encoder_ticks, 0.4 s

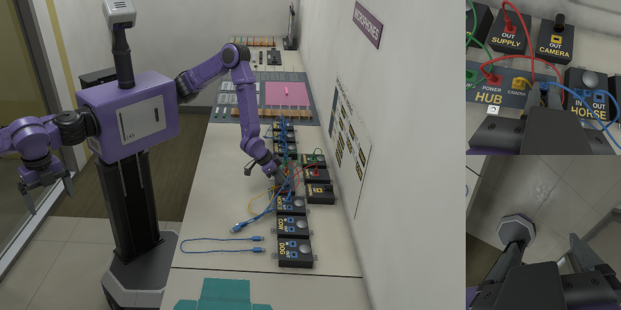R joints 80 98 128 120 -14 -148 86, 345 -429 290, 0 0 -100, 0 -100 0, 94. L joints 134 17 6 113 -104 -44 150, 547 353 64, 47 43 -77, 68 -73 1, 15. Torso joints 725. Base. Camera 1265 -613 951, -61 58 -54, 69 72 0
2957,3157,3499,3412,1889,361,3030,94,3574,2243,2119,3330,869,1546,3749,15,725,0,0,2048

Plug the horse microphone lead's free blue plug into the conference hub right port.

2951,3142,3504,3404,1894,349,3046,94,3523,2243,2125,3305,838,1546,3782,0,725,0,0,2048
